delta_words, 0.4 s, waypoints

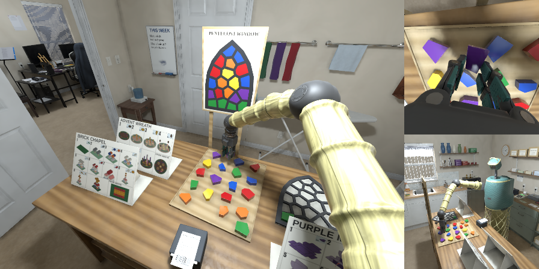R 163 679 799, 0 100 1, 72 0 -69, 33. Base. Head 0 33. Camera 1626, 0 55 83, 100 0 0

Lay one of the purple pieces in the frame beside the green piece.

R right 46 up 18 near 51 ccw 33 close 12 B500500500 E501500
